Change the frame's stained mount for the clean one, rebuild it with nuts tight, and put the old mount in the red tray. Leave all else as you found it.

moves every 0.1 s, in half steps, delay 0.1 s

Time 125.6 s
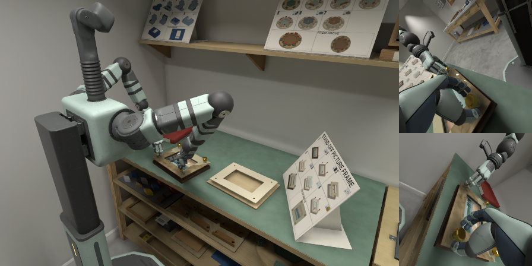C526 R476671503499600499483500599036t512515605i520564605m505564605r492534555e515569447 L439670544500600501461499592036t513485604i520436605m505436605r491467555e404559567

R497500500500562500500 L497500497499562501500
R496500498500556500500 L496500498499554501500
R496498501501538499500 L496498498500538500500
R499498501501516499500 L497498500500516500500
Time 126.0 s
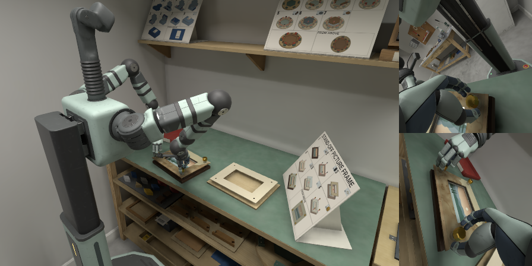C526 R476671503500600500528500596036t512515605i520564605m505564605r492534555e511567461 L439670543500600500507500600036t513485604i520436605m505436605r491467555e413560561

hold
hold
Rt500501500m500499500 Li500501500
Rt500505500i500496500m500496500 Lt500496500i500505500m500504500
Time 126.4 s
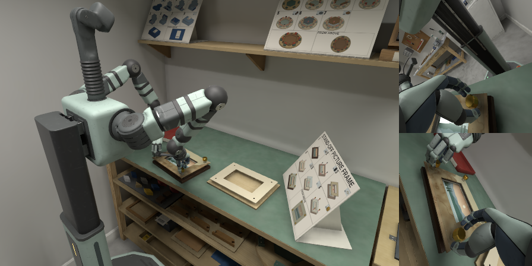C526 R476671503500600500532500595036t512515605i520564605m505564605r492534555e511567462 L439670543500600500510500599036t513485604i520436605m505436605r491467555e413560560

Ri500495500m500495500 L497500500m500505500
Rt500505500m500495500 Lt500496500i500505500m500505500
Rt500505500i500496500m500495500 L497500500t500497500i500505500m500505500
Rt500504500i500496500m500495500 Lt500497500i500505500m500505500
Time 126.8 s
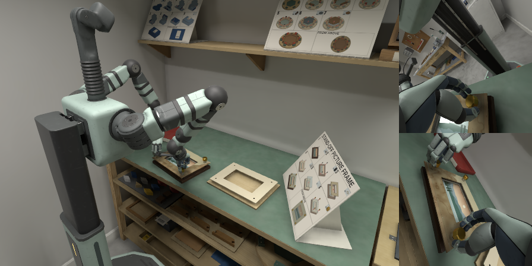C526 R476671504500600500532500595026t512520605i520559605m505558605r492534555e511567462 L439670544500600500510500600027t513481604i520442605m505441605r491467555e413560560

Rt501500500i500498500m500499500 Lt500497500
Rt501505499m500499499 Lt500497500
Rt501511497i499497499m500496498r500500498 Lt500499500
Rt501516495i499494498m500493497 Lt500493498i499505498m500504498r500499499
Rr500500497 Lt501486496i498508497m500508497r500500498
